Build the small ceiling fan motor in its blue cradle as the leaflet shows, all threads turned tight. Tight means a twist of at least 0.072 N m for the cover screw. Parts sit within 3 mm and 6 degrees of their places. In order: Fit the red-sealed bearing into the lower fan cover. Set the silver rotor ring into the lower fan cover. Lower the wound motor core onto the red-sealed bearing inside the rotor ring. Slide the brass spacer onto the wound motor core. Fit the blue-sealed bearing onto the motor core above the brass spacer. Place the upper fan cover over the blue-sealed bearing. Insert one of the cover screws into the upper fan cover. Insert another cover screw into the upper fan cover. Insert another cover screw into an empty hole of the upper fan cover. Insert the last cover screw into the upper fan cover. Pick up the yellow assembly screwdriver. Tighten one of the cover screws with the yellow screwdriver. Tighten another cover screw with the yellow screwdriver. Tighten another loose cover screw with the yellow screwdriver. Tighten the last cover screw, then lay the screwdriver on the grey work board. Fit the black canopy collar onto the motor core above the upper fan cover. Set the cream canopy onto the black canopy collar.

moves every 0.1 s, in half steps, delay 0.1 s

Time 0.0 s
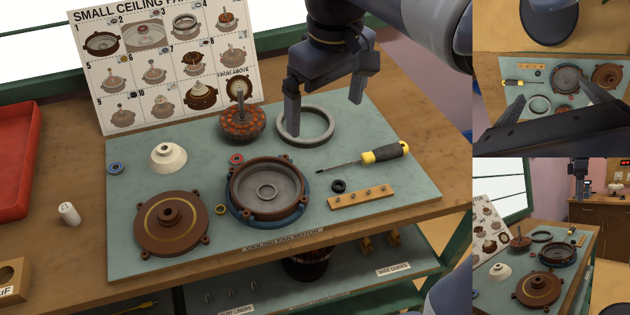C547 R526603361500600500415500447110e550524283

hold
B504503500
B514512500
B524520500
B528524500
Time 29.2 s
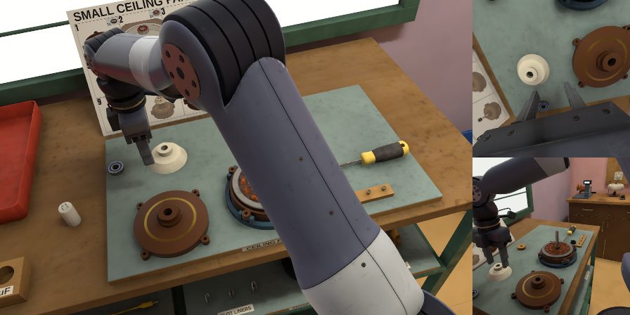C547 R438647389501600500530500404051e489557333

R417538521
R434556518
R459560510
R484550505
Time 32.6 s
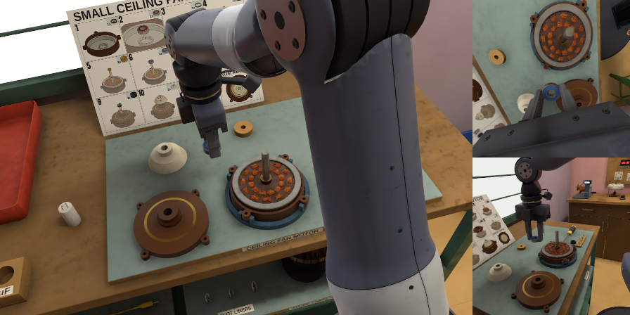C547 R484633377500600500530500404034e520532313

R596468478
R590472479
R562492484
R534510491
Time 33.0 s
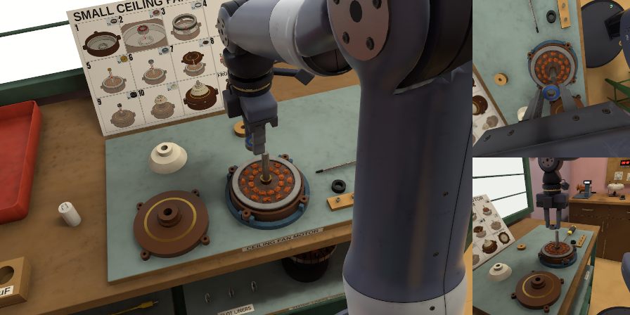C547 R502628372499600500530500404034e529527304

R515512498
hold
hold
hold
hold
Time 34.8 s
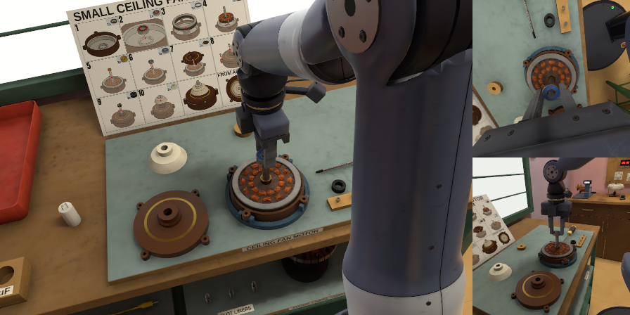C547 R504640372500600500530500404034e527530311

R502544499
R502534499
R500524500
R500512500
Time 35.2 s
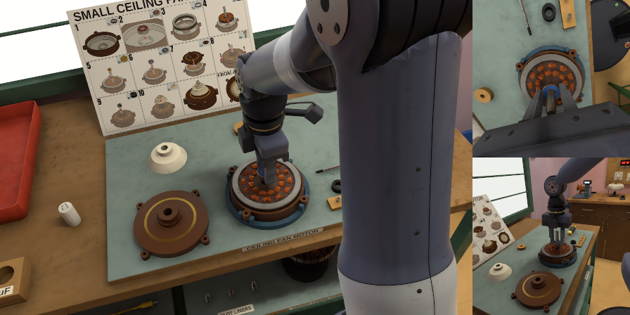C547 R504649372500600500530500404034e525532316

hold
hold
R502500499500500500510
R502500499500500500509
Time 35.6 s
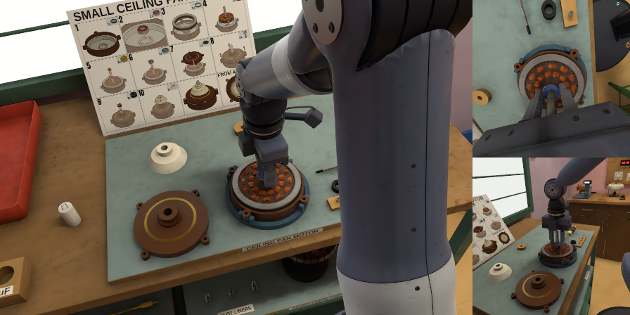C547 R504650372500600500530500404034e525532316

hold
hold
R500490500
R500474500
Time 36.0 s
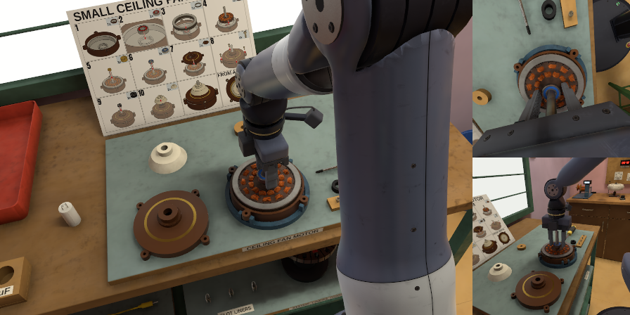C547 R504650372500600500530500404043e525532316

R502450499
R502426499
R492414495500500500519
R475418489
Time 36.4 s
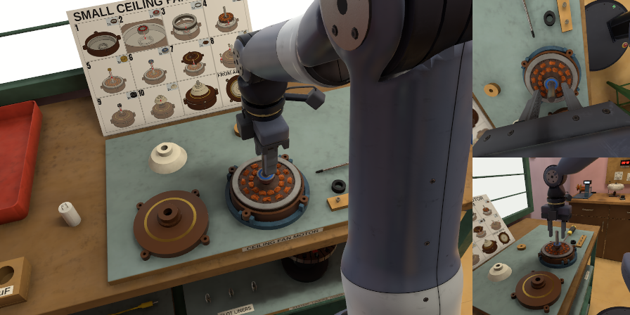C547 R503635372500600500530500404044e528528307

R452448482
R429494475
R413528468
R409538468
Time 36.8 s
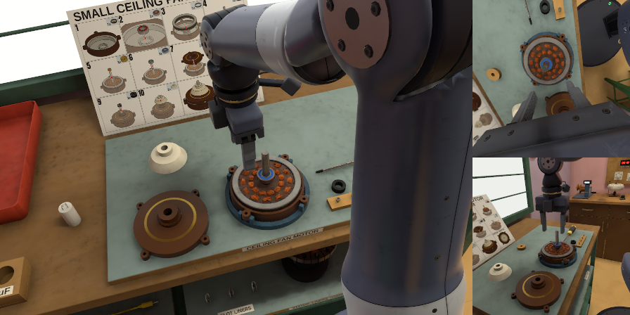C547 R489632367501600500530500404062e524528305

R410536470
R412536469
R413536468
R411538467
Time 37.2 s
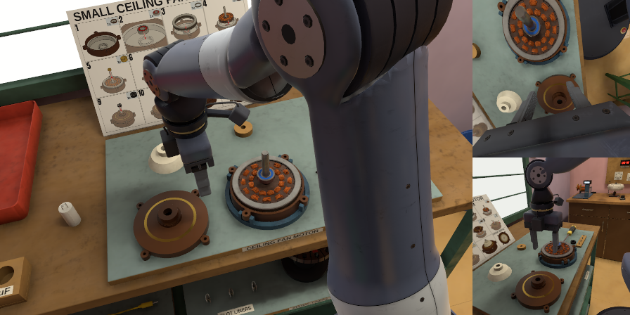C547 R469640360501600500530500404062e514531309

R421548473
R447564481
R471566490
R490554494
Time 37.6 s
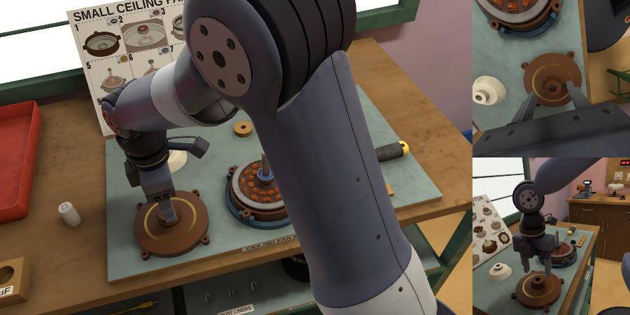C547 R456653356501600500530500404062e503537314

R500532500
R503512501
hold
hold
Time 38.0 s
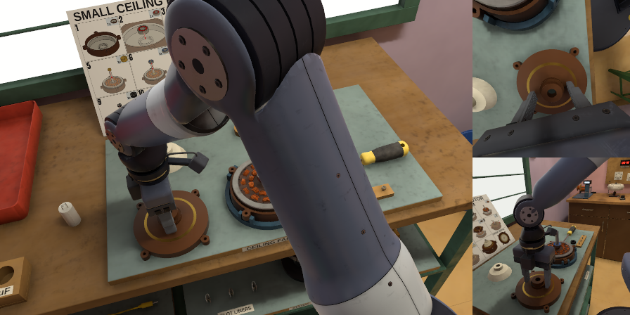C547 R456657356500600500530500404062e501539315

hold
hold
R503498501
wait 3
R503500498
R505500497501500502460
R505498497501500502460
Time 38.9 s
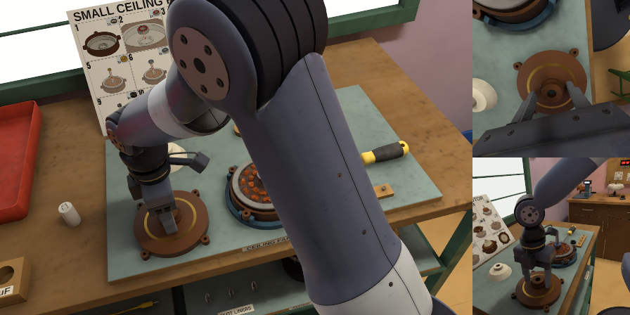C547 R456657356500600500530500404059e501539315

R503498498500500500460
R502500499499500498460
R502500499500500500490
R502500499498500501490
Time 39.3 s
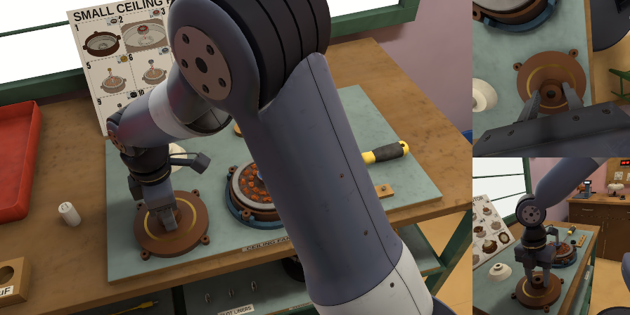C547 R456657355500600501529501404046e501538315

R502498499498500501490
R503484501
R503462501
R504434500
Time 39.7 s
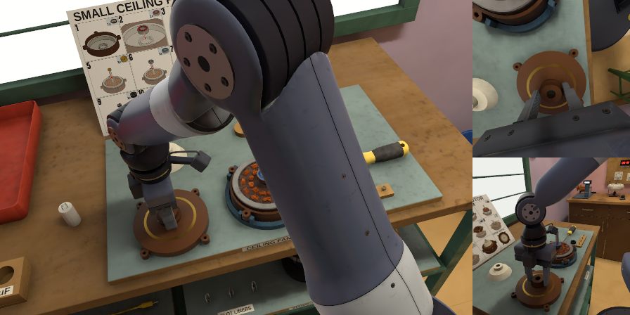C547 R457655355500600500530500404046e502538315

R510412501
R531412509
R553420519
R571428525
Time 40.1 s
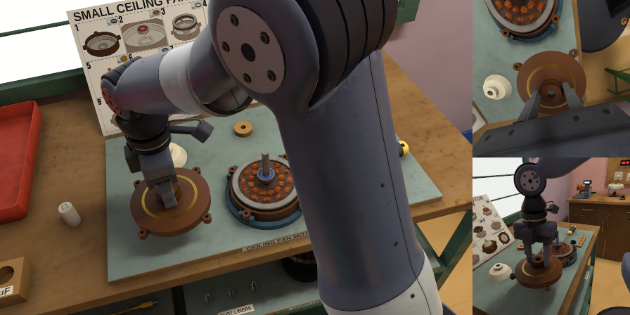C547 R463636358500600500530500405046e513531307

R576436527
R582444528
R586452530
R591464532
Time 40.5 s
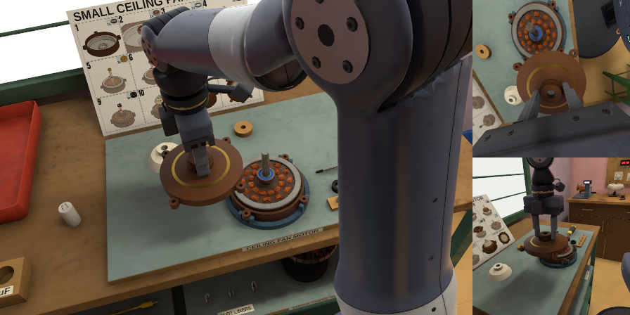C547 R480624364499600500530500405046e524527302

R594478532
R592486534
R584490531
R560504522
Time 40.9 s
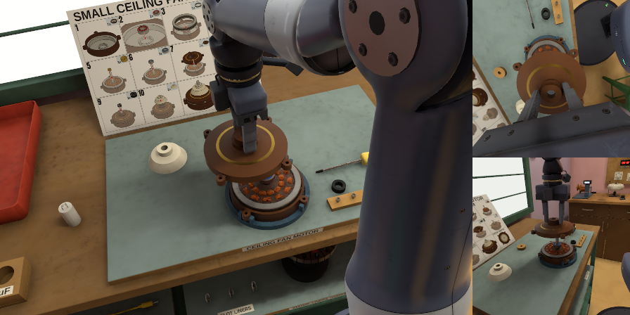C547 R499620370499600500530500404046e530526300

R535516512
R514514503
hold
hold
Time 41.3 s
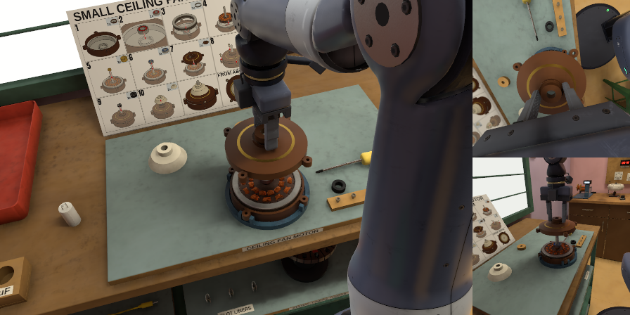C547 R504623372499600500530500404046e530526301

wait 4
R500498500
hold
hold
hold
R500514500
R499530498
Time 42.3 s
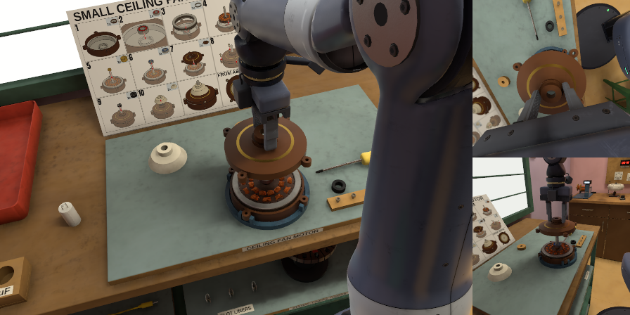C547 R503623372499600500530500404046e530527302

R499538498
R500534500
R500528500
R502528499
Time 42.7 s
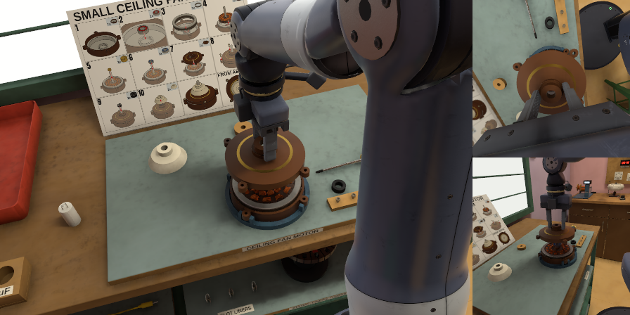C547 R503632372499600500530500404046e529528306

R502538499
R502548499
R502548499
R500542500
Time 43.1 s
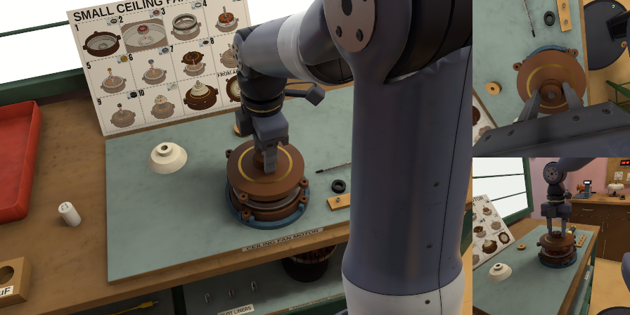C547 R503641372499600500530500404046e527530311

R502532499
R502522499
R502510499
hold
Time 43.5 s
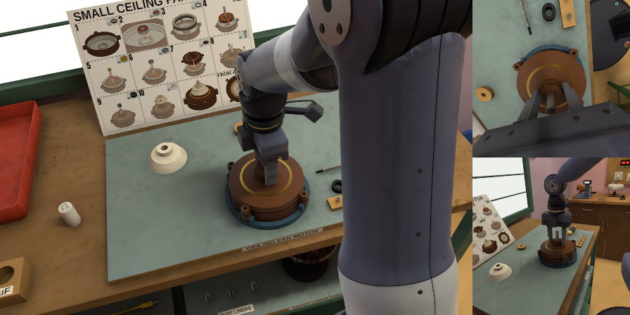C547 R503648372499600500530500404046e526531314

hold
R499502498500500500512
hold
hold
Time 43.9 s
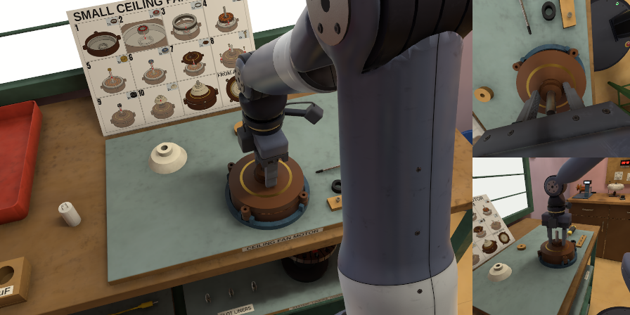C547 R503648372499600500530500404058e525531315

hold
R502490499
R502474499
R502450499
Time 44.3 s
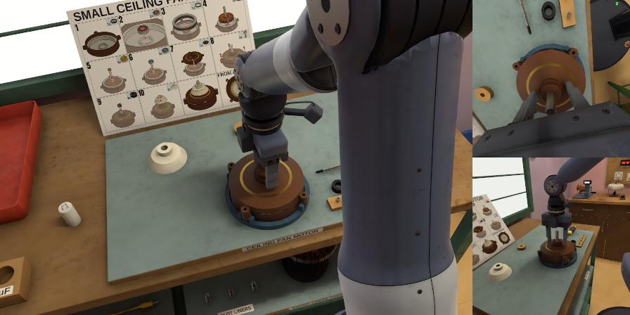C547 R503646372499600500530500404058e526530313

R502428499
R514424496500496500465
R536438490500488500500
R561472485500482500500
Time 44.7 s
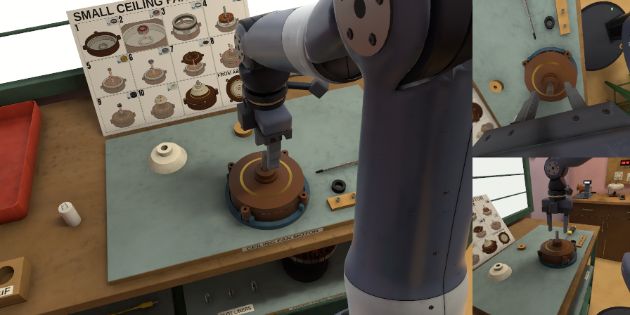C547 R507631371499600500534500406044e530527303

R577514480499478498500
R585540479499476498500
R587548478500474500500
R584552478502476499500
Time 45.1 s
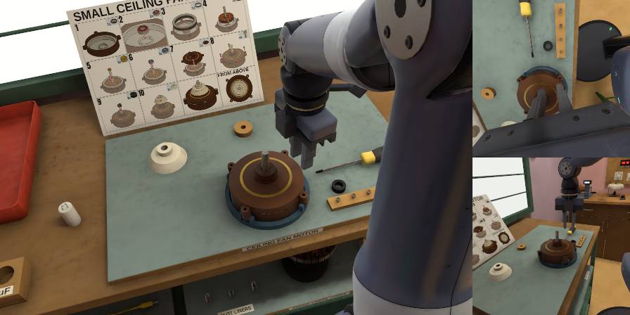C547 R524637366499600500550500413023e535526301

R577560480501478497500
R559570486499482498500
R533578492500490500500
R512574497502496499500
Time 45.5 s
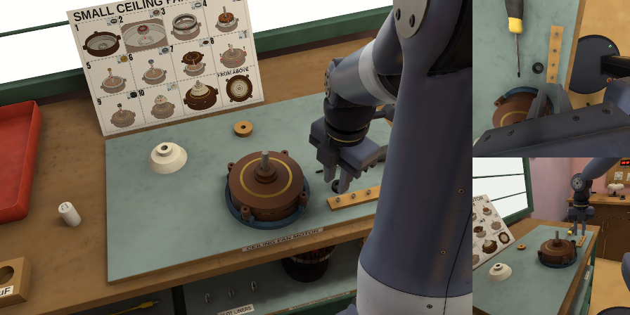C547 R537652363499600500560500420023e537528309

R502556499
R500534500
hold
hold
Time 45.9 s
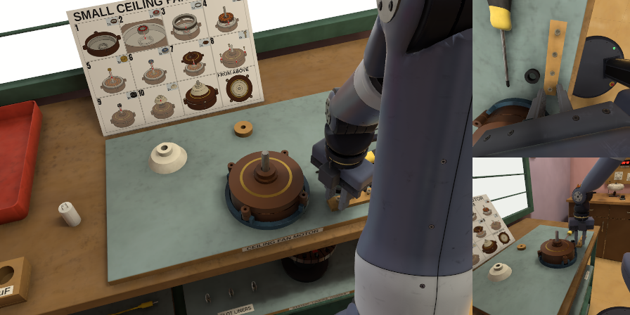C547 R537661363500600500561500421023e538531317

R500498500
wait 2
R498498501
R498498501500500500477
hold
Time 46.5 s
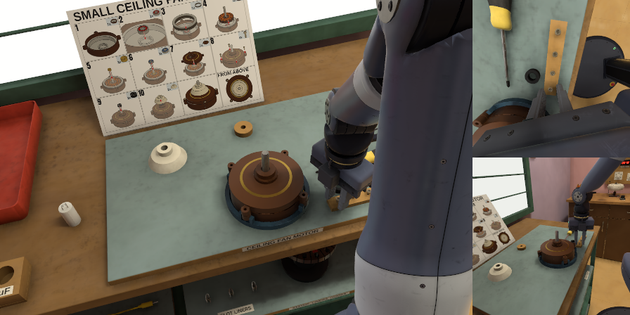C547 R537660363500600500561500421023e537531316

hold
hold
hold
hold
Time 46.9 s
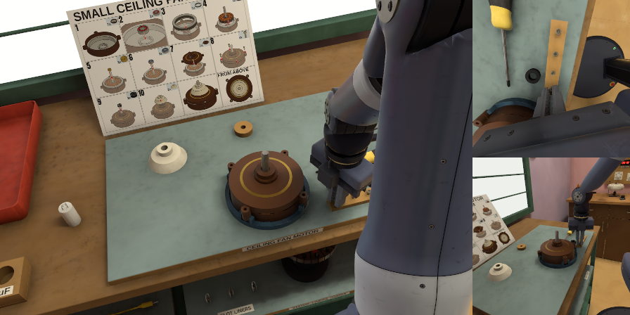C547 R537660363500600500561500421008e537531316

R500490500
R500474500
R496454498500498500500
R487434494500496500500
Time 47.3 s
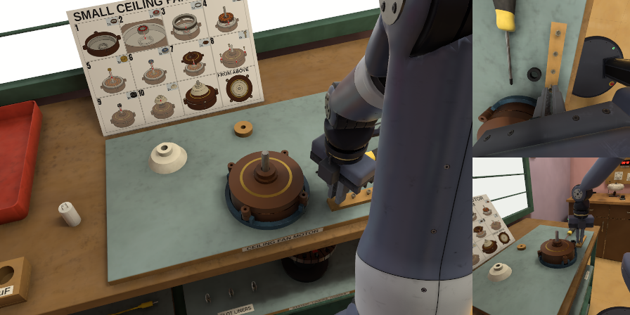C547 R537657363500600500561500421008e537530314

R463432489500492500500
R432454484498484501500
R412474481498478501500
R404482480500478500500
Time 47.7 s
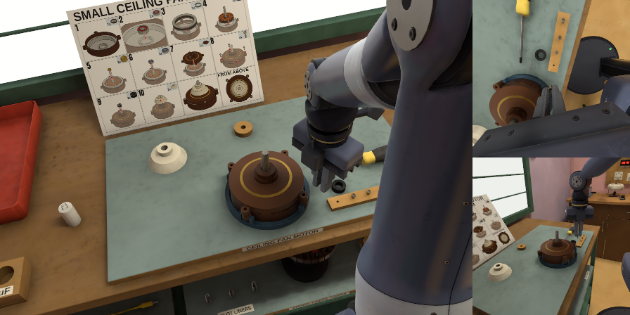C547 R523644360500600500570500428008e534526301

R403486478500478500500
R403488478499476503500
R406490479499476503500
R412496481499480503500
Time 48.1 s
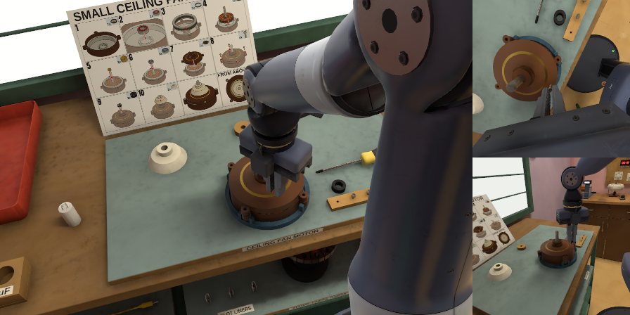C547 R505642356500600500580500439008e531526299

R428508485498484501500
R460522491498490501500
R484524496
R497512499
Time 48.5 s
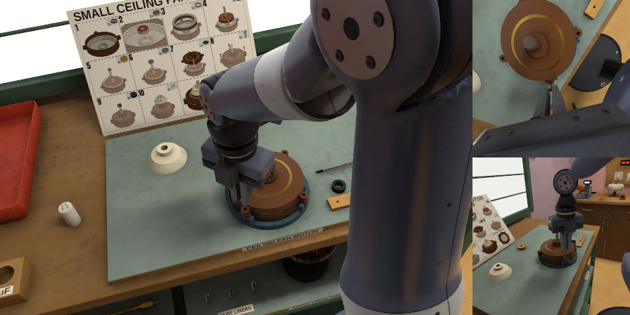C547 R492645354500600500585500448008e525527302

hold
hold
hold
R502510499
R504518500
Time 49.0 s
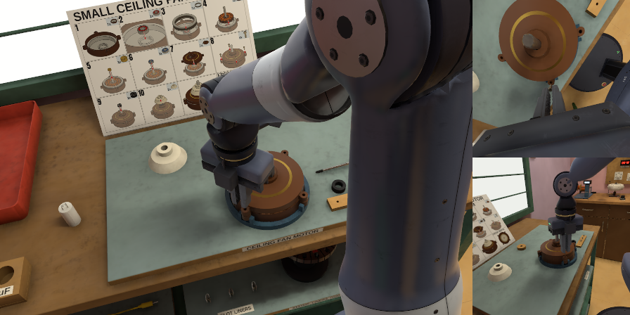C547 R492645354500600500585500448008e524528303

R503520501
R500518500
R500510500
hold
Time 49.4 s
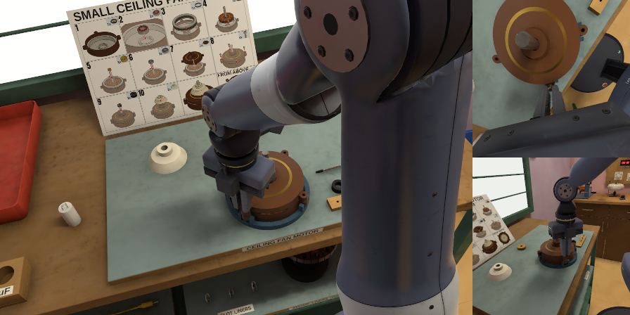C547 R492650354500600499585500448008e523528306

hold
R502510499
R502518499
R500514500
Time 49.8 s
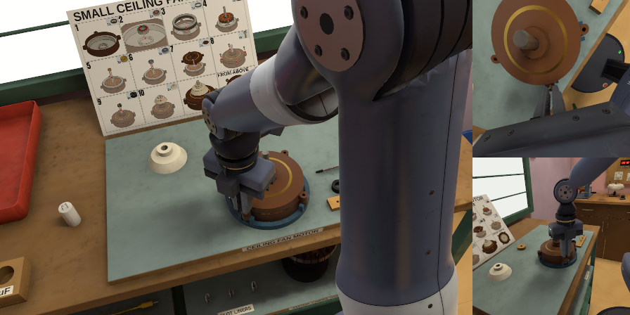C547 R493651353500600499585500448008e522529307

R498504501504498502512
hold
R498502501501500502500
hold
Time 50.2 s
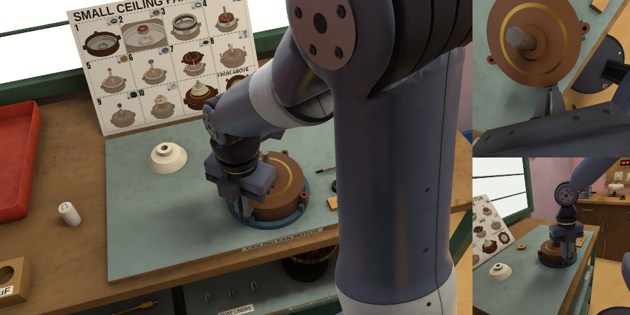C547 R493652353501600500585500448008e522529307

hold
hold
hold
hold
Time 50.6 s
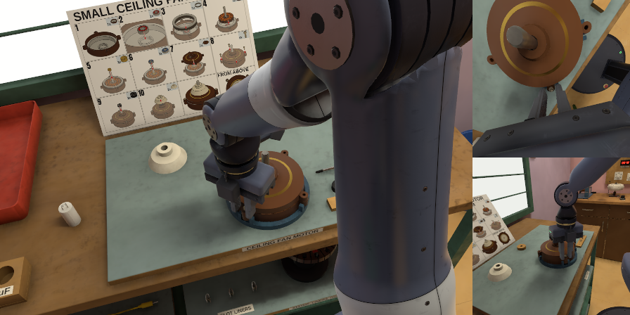C547 R492652353500600500585500448020e522529307

R501496502
R503482501
R508466502500506500503
R532462507500526500500
R558468515500550500500
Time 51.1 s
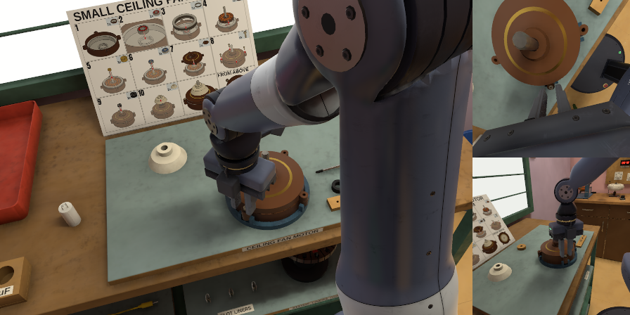C547 R494648354500600500583500444023e525527303

R576486518500564500500
R584504520500570500500
R585512521500574500500
R588512522500574500500
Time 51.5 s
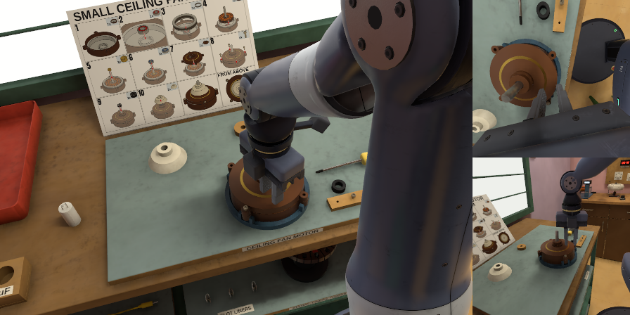C547 R508645357500600500553500415023e530527302

R588512522500574500500
R588514522499574498500
R585514521499572498500
R582518521500572500500
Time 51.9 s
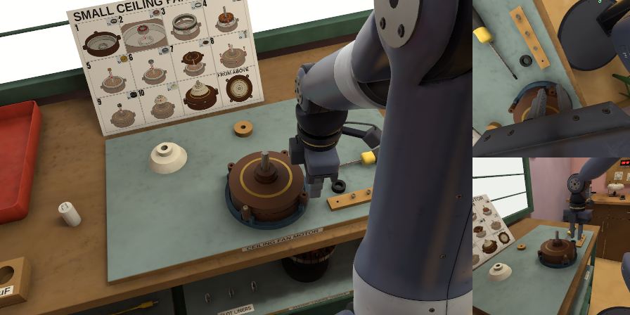C547 R529648362499600500493500400023e536528306

R577532519502566499500
R563546516501554497500
R536548509499532498500
R514542503
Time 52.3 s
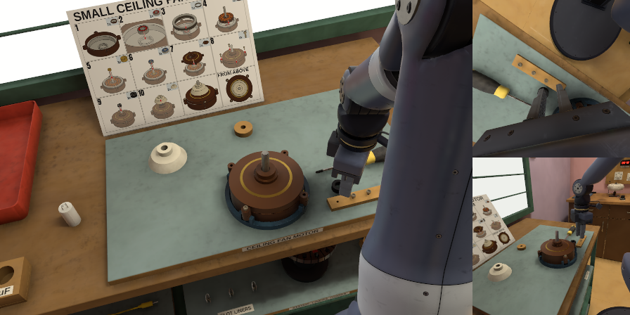C547 R544656366500600500450500413023e541531316

R503524501
hold
hold
R497498499
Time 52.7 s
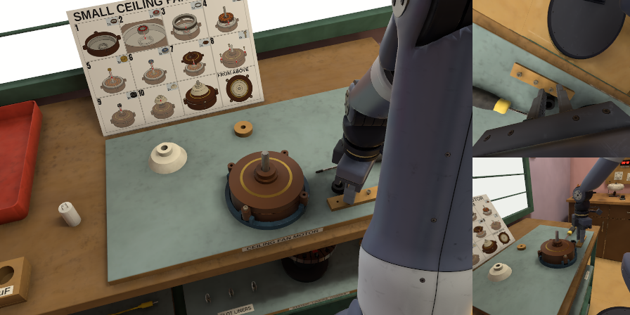C547 R545661366500600500448500415023e541532319

R497498499500500500477
hold
R500498500
hold
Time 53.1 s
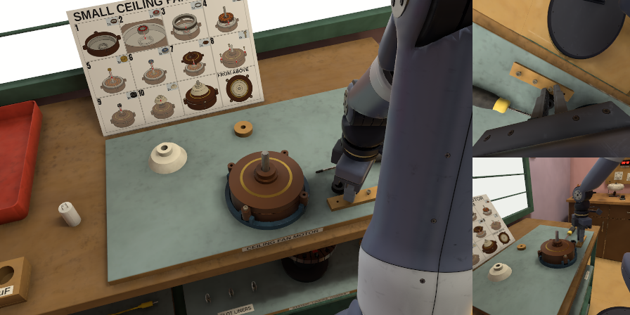C547 R544660366500600500448500414008e541532319

R500496500
R500482500
R497464499
R483444503
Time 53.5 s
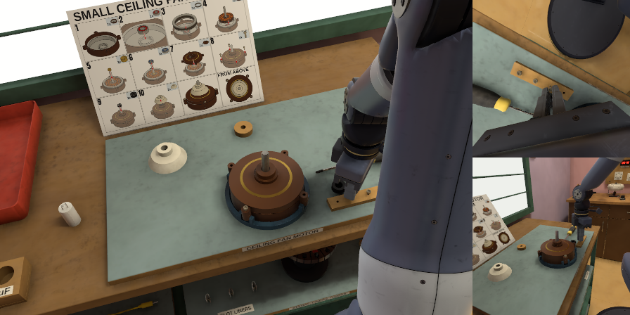C547 R544658366500600500448500414008e540530315

R467430508
R445432514500500500500
R425440519
R417446521
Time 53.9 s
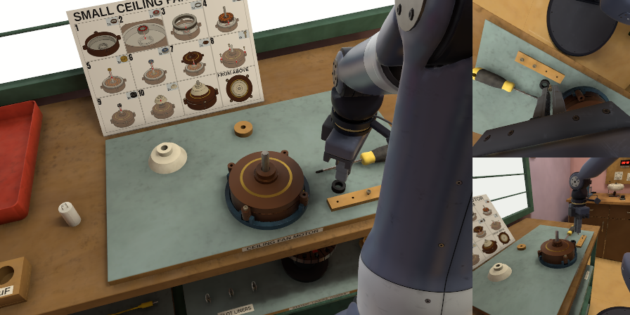C547 R535644369500600500448500414008e536527306

R417448521
R418450523501500502500
R417452524
R411468523
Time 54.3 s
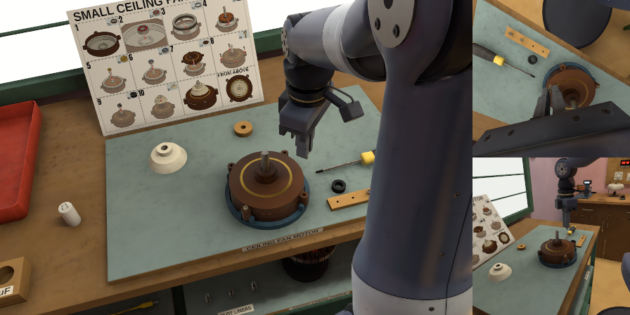C547 R517632374500600500448500415008e532527305

R409490524
R412520524
R417542524
R424552522
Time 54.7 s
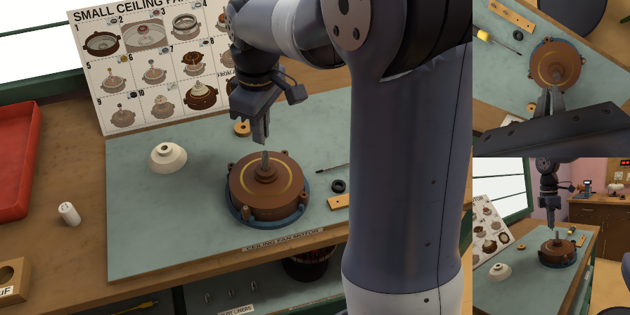C547 R497633380501600500448500415008e524531314

R434554518
R458548511
R481538504
R496520500
